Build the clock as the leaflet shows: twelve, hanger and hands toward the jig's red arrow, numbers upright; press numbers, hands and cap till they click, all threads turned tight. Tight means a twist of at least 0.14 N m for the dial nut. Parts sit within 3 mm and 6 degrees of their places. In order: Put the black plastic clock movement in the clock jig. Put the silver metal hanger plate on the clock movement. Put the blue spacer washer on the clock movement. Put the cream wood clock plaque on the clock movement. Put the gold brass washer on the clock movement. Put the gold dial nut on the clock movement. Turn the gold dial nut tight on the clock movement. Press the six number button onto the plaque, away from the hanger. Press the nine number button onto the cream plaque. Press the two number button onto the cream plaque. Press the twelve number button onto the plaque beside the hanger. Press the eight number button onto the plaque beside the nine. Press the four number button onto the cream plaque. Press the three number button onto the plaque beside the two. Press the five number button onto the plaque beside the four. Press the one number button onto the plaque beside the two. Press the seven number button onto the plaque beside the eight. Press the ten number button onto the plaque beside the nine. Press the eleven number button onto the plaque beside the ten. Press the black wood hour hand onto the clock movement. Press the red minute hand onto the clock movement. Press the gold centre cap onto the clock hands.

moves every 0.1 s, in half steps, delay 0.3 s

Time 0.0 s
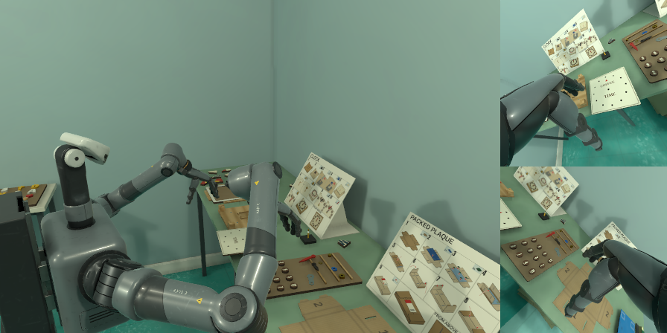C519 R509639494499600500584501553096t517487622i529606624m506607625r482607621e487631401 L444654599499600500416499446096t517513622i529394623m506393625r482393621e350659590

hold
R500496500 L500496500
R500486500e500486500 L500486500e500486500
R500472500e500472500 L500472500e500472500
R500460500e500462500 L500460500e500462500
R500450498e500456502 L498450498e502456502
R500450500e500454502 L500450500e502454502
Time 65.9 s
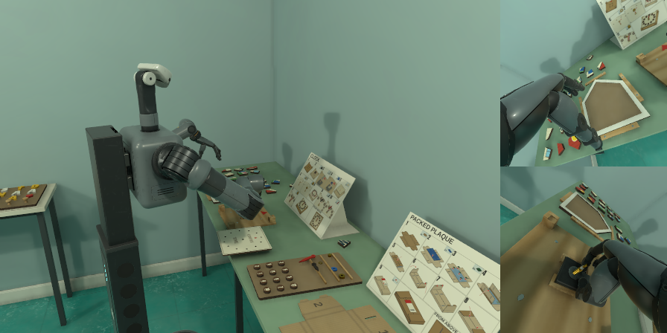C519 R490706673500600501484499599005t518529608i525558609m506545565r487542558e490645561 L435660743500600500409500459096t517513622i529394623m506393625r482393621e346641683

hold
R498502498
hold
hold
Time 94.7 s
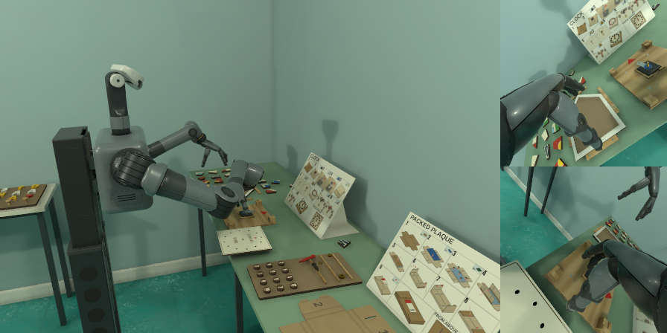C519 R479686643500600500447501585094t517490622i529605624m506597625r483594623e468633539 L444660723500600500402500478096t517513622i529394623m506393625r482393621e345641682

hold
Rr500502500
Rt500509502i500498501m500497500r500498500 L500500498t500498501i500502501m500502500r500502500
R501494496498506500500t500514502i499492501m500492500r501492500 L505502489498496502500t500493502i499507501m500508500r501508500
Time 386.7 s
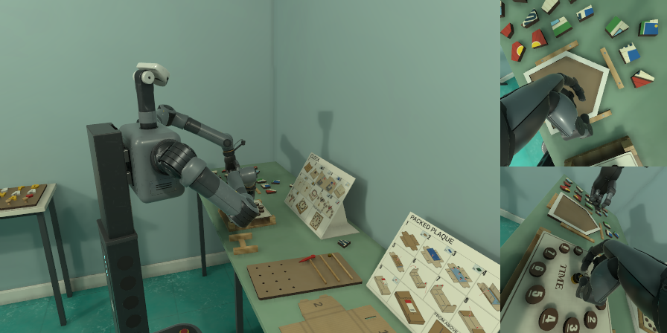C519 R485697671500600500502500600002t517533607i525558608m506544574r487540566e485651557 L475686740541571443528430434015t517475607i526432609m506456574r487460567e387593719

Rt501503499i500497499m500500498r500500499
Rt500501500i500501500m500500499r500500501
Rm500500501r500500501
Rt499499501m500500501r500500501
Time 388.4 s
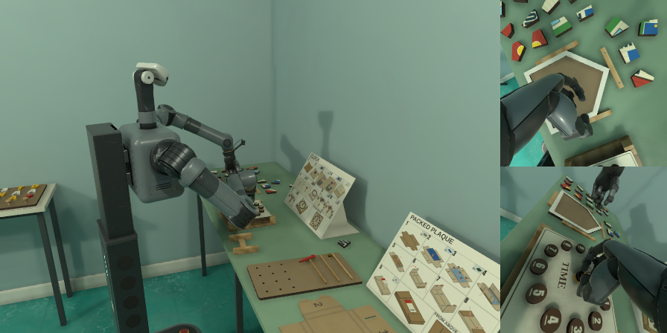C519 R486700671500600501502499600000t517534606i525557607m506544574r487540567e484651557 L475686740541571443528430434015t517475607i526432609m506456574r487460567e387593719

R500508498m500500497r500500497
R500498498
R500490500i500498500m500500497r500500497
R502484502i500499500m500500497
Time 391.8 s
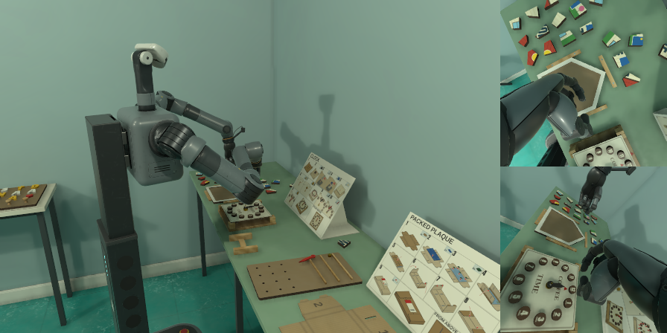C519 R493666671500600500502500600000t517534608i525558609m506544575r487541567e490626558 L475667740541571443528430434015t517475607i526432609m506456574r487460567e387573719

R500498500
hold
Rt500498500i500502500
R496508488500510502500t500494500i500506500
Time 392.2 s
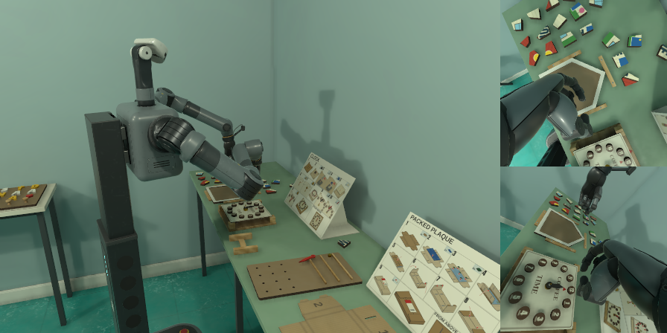C519 R493665671500600500502500600000t517534608i525558609m506544575r487541567e490625558 L475666740541571443528430434015t517475607i526432609m506456574r487460567e387572719

R494520475501524504500t500494500
R490534455501540504500
R486546439501552506500
R480554430501562508500
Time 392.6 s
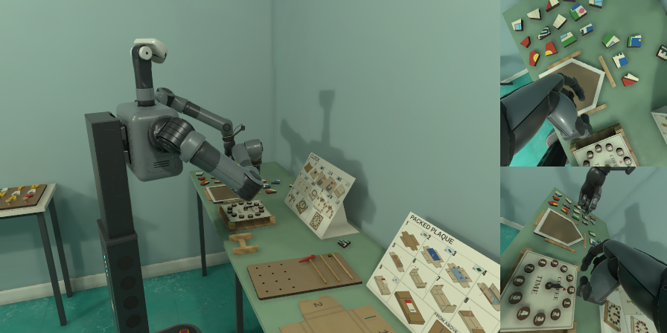C519 R492666670499600500507500600005t517531608i525562609m506544575r487541567e488627555 L475666740541571443528430434015t517475607i526432609m506456574r487460567e387572719

R480556426501566508500
R481558424501568508500
R485558423501568508500
R499548423501568508500
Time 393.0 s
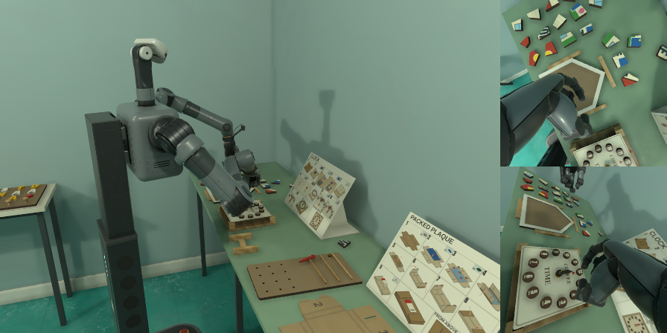C519 R489677657494600503547500588009t517529608i526564609m506544575r487541567e474639542 L475666740541571443528430434015t517475607i526432609m506456574r487460567e387572719

R518536423501568506500
R540522424502568502500e448512473
R556510424502568500500e459508481
R566504422500568500500e467508493
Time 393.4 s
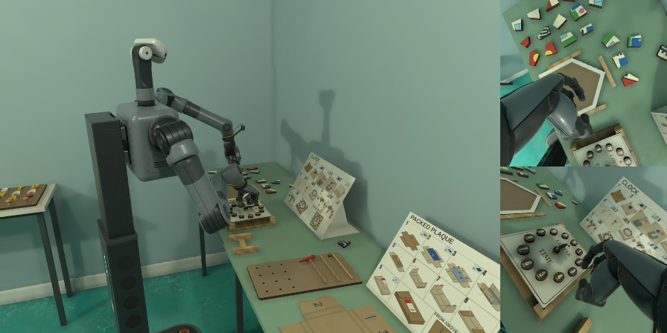C519 R487687640490599508584504554009t517528608i526564609m506544575r487541567e457646532 L475666740541571443528430434015t517475607i526432609m506456574r487460567e387572719

R570502422500570500500e470508500 L500500500
R570500422500570500500e477508507
R570500422502568498500e482508515
R570502422500568498500e489508520
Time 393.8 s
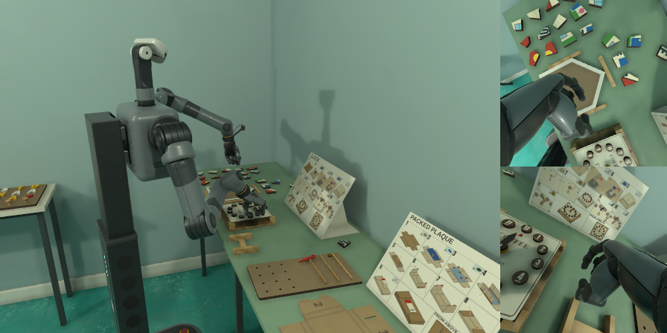C519 R500689624495599514600504506009t517528608i526564609m506544575r487541567e449648529 L475666740541571443528430434015t517475607i526432609m506456574r487460567e387572719

R572500421500570500500e498506527
R572500423502570500500
R572500423502570500500
R570500424500568500500
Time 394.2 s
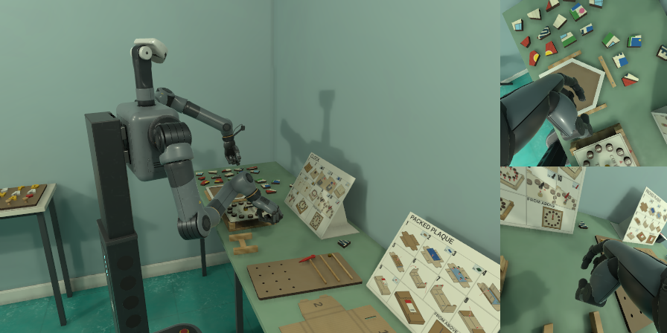C519 R515689607503599515590504456009t517528608i526564609m506544575r487541567e446649533 L475666740541571443528430434015t517475607i526432609m506456574r487460567e387572719

R570500424500568500500
R570500424502568500500e542494541
R568500426502568500500e550488538
R560510437502562500500
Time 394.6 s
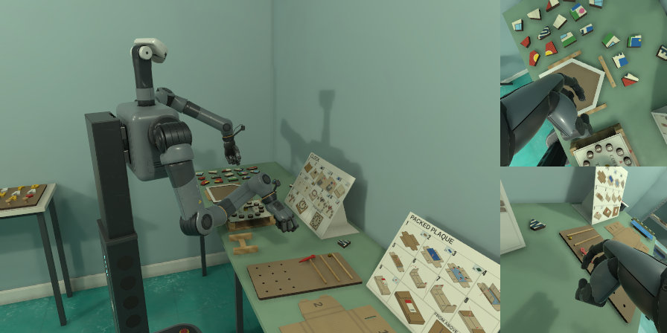C519 R530689590511599513556505417009t517528608i526564609m506544575r487541567e449650542 L475666740541571443528430434015t517475607i526432609m506456574r487460567e387572719

R546524451502552500500
R530548468500532500500
R518566481
R507562491
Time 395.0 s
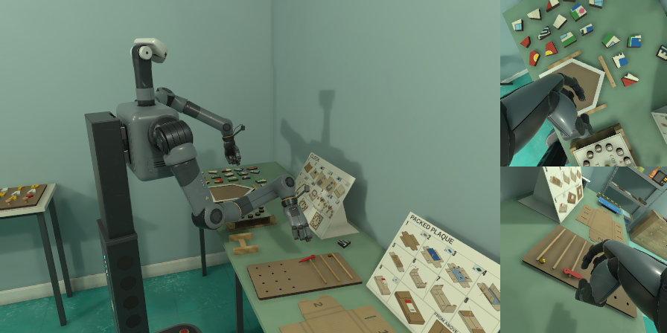C519 R544691575516598509511507401009t517528608i526564609m506544575r487541567e459647550 L475666740541571443528430434015t517475607i526432609m506456574r487460567e387572719

R502548498
R500526502
hold
hold
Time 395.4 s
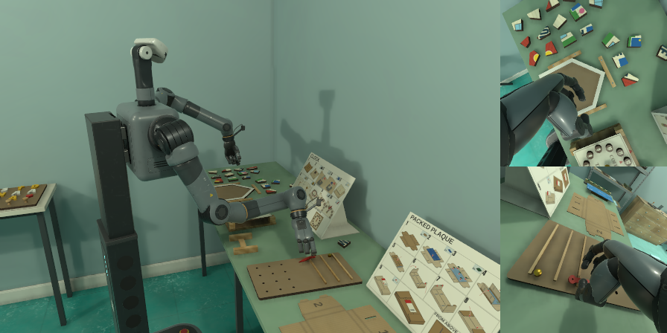C519 R548704571516598507501506400009t517528608i526564609m506544575r487541567e461647552 L475666740541571443528430434015t517475607i526432609m506456574r487460567e387572719

hold
R491502495497498506500
R481506493494494515500
R479508493493490519500
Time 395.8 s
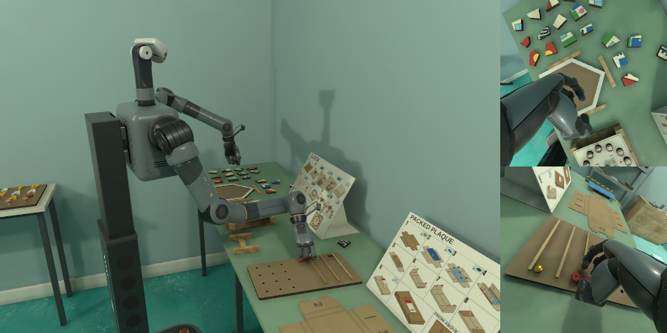C519 R548706571517598507501507400009t517528608i526564609m506544575r487541567e461647552 L475666740541571443528430434015t517475607i526432609m506456574r487460567e387572719

R479508493491492519500
R485512494494494513500
R492516497497496508500
R496518499
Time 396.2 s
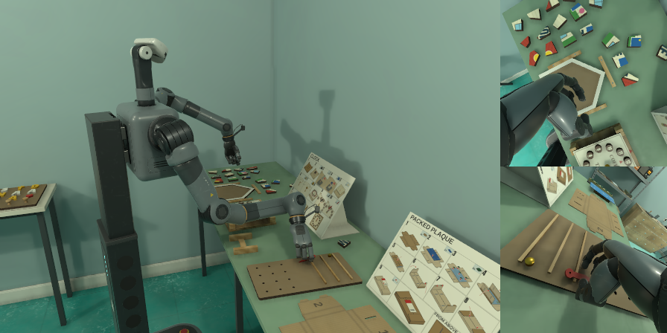C519 R543707570504600502506501400009t517528608i526564609m506544575r487541567e461646552 L475666740541571443528430434015t517475607i526432609m506456574r487460567e387572719

R498514500
hold
hold
R500502500t500505500i499495500
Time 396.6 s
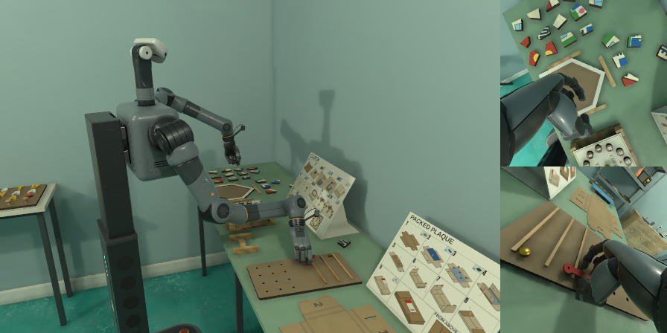C519 R542711569500600500508500400009t517529607i526564609m506544575r487541567e462646553 L475666740541571443528430434015t517475607i526432609m506456574r487460567e387572719

R500500500
hold
Ri499495500
Rt500499500i499495500
Ri500499499r500500499
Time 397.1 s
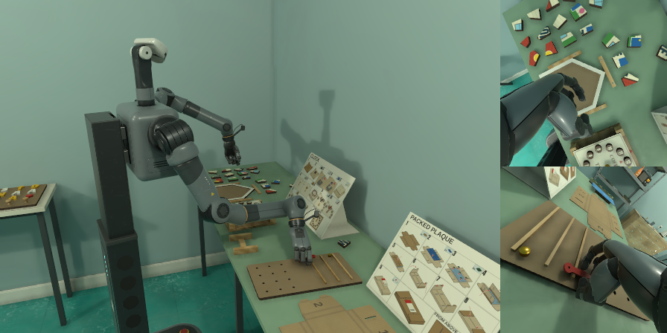C519 R542711569500600500508500400003t517532607i525560609m506544575r487541567e461646553 L475666740541571443528430434015t517475607i526432609m506456574r487460567e387572719

R500500500t501502498i500498498m500500498r500500498
Rt501505497i500497497m500500497r500500497
R496498499m500500497r500500497
R492498497t501506498i500495498m500500497r500500497
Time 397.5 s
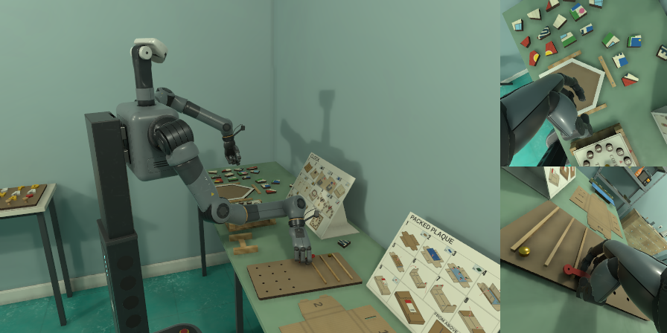C519 R542711569500600500508500400003t517531608i525558609m506544575r487541567e461646553 L475666740541571443528430434015t517475607i526432609m506456574r487460567e387572719

R485498494t501505499m500500497r500500497
R479498491m500500497r500500497e485508482
R476500489i500494498m500500497r500500497
R476500489t501505499m500500497r500500497
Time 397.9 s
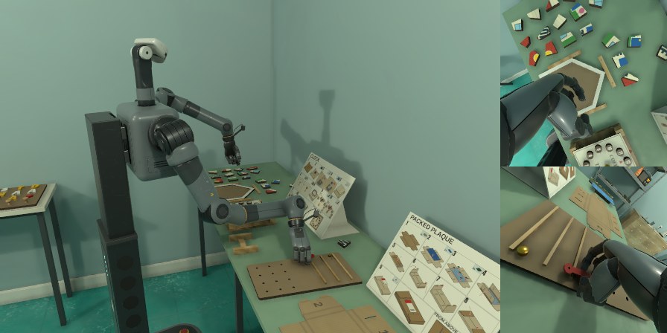C519 R541710569500600500508500400001t517534606i525557608m506544571r487541563e460647552 L475666740541571443528430434015t517475607i526432609m506456574r487460567e387572719

R477500491
R481500493m500500497r500501498
R485502494
R489502495
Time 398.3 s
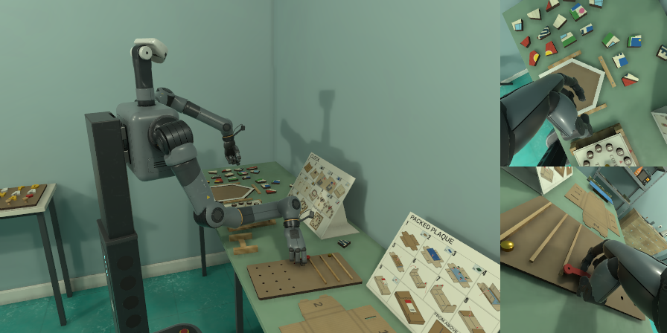C519 R535710567500600501508500400000t517533607i525557609m506544567r487541559e455649548 L475666740541571443528430434015t517475607i526432609m506456574r487460567e387572719

R494500499t501506498m500501498r500501499
hold
R500500500
hold
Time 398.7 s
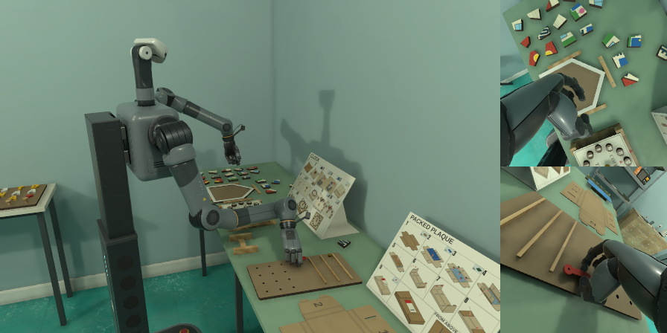C519 R532711566500600500508500400000t517533607i525557609m506544565r487542558e453649547 L475666740541571443528430434015t517475607i526432609m506456574r487460567e387572719

Rt502504499i500496498
Rt501501499i500499499
Rt500499500i500501500
Rt500499500i500501500
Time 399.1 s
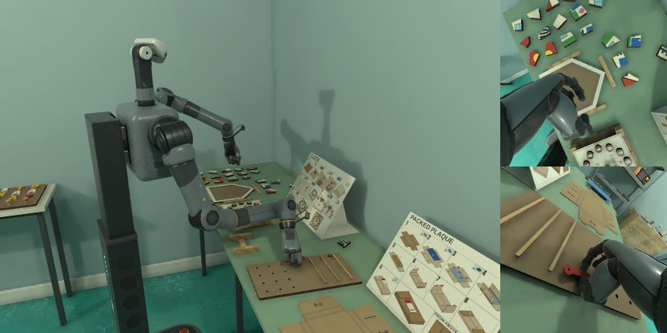C519 R532711566500600500508500400001t516534607i525557609m506545563r486543557e453649547 L475666740541571443528430434015t517475607i526432609m506456574r487460567e387572719

Rt500498500i500502500
Rt500498500i500502500
Rt500494500i501507500m500499502r500499502
Rt500496500i500505500m500499506r500499505
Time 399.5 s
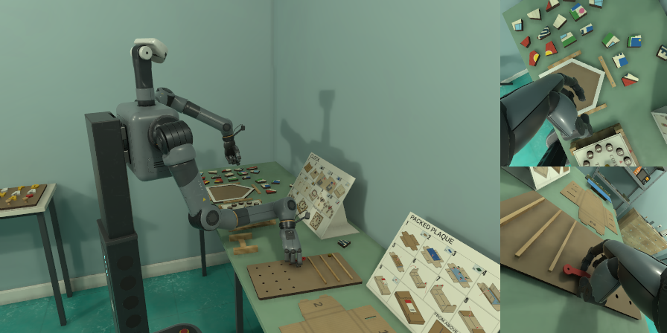C519 R532711566500600500508500400003t517532607i525559609m506545563r486543557e453649547 L475666740541571443528430434015t517475607i526432609m506456574r487460567e387572719

Rt500498500r500499505
Rt501500500m500500506r500499506
Rm500500506r500499505
Rm500500505
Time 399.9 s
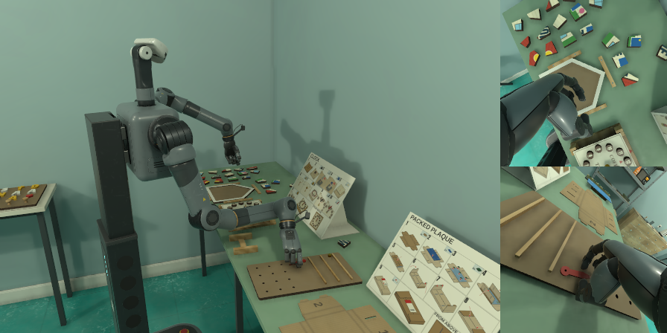C519 R532711566500600500508500400010t517527607i526564609m506544568r487541561e453649547 L475666740541571443528430434015t517475607i526432609m506456574r487460567e387572719

R500498500
R500494500r500500501
R502490500m500500501
R511488505500508500500
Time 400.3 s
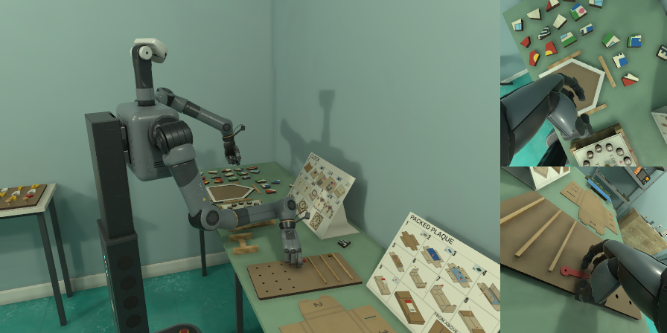C519 R532710566500600500508500400010t517528607i526564609m506544574r487540566e453649547 L475666740541571443528430434015t517475607i526432609m506456574r487460567e387572719

R521488509500516500500
R528492512500512500500
R526496511
hold
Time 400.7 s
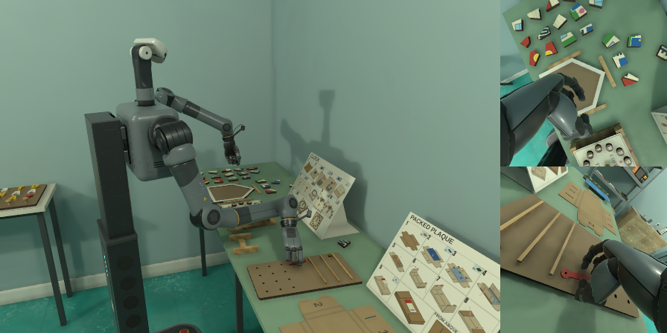C519 R535708567500600501502501400010t517528607i526564609m506544575r487540566e456649549 L475666740541571443528430434015t517475607i526432609m506456574r487460567e387572719

hold
R500500498
hold
hold
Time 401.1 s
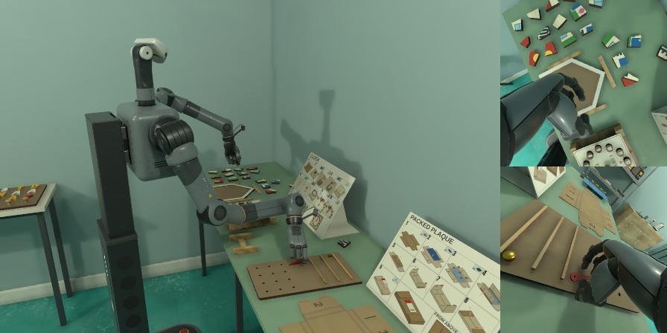C519 R538708568500600500500500400010t517528607i526564609m506544575r487540566e459647552 L475666740541571443528430434015t517475607i526432609m506456574r487460567e387572719

R500502502498496500500
R501504504498494500500
R500510502500494500500
R500512500
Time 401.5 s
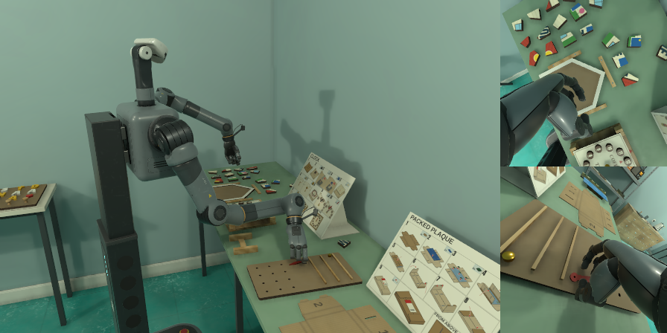C519 R538708568500600500502500400010t517528607i526564609m506544575r487540566e459647552 L475666740541571443528430434015t517475607i526432609m506456574r487460567e387572719

R498514500
R500512502
R500508500
hold
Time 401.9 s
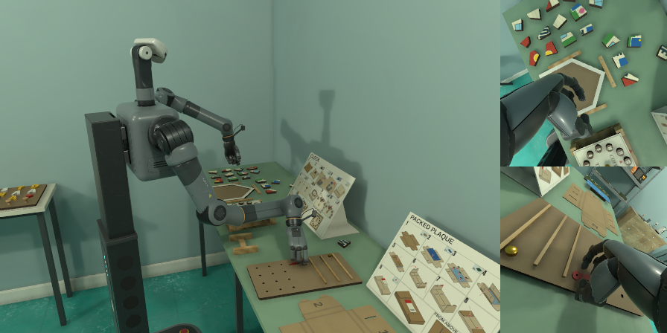C519 R538710568500600500504500400010t517528607i526564609m506544575r487540566e459647552 L475666740541571443528430434015t517475607i526432609m506456574r487460567e387572719

Ri500501500
hold
Rt500502500i500498500
Rt500504501i500496501
hold
Rt500503500i500495500
Rt500502500i500495500
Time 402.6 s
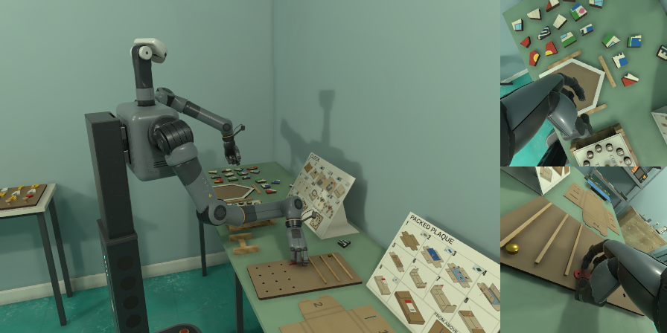C519 R538711568501600500504500400007t518529607i525563609m506544575r487540566e459647552 L475666740541571443528430434015t517475607i526432609m506456574r487460567e387572719

Ri500495500
Rt500502500i500495500
Rt500503500i500495500
Rt500499500i500499500
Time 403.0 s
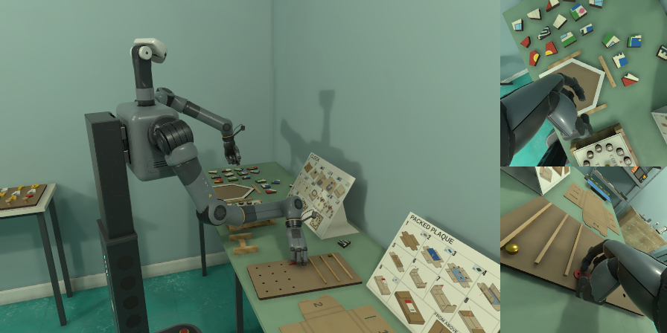C519 R538711568501600500504500400001t518533607i525557609m506544575r487540566e459647552 L475666740541571443528430434015t517475607i526432609m506456574r487460567e387572719

Rt500502499i500497498m500500499r500500499
Rm500500497r500500498
Rt500505499i499496498r500500497
Rm500500497r500500497
Rm500500497
Ri500495498r500501498
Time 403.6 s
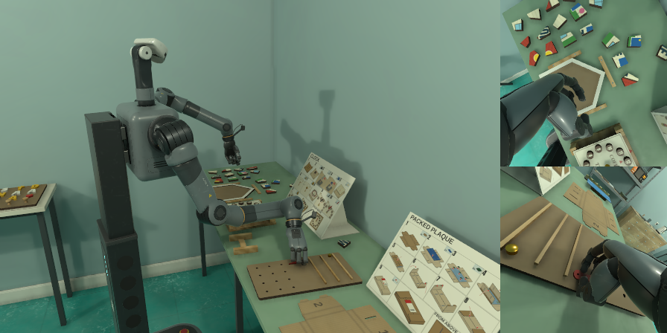C519 R538711568501600500504500400000t517533607i525555609m506544573r487540565e459647552 L475666740541571443528430434015t517475607i526432609m506456574r487460567e387572719

hold
Rt501506498i500494497m500500498r500501498
Rt501507497i500493496m500500497r500500498
hold
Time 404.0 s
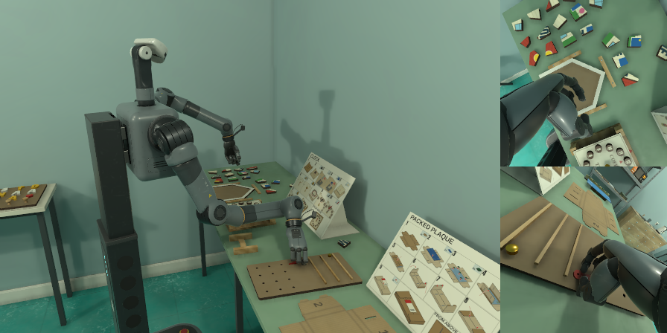C519 R538711568501600500504500400000t517533607i525555609m506544570r487541562e459647552 L475666740541571443528430434015t517475607i526432609m506456574r487460567e387572719

Rt501508497i499492496m500500498r500500498
hold
R498500500t501509496i499491495m500501498r500501498
R498492500
R498480502
R497468506500498500500t501510496i499490494m500500498r500501498
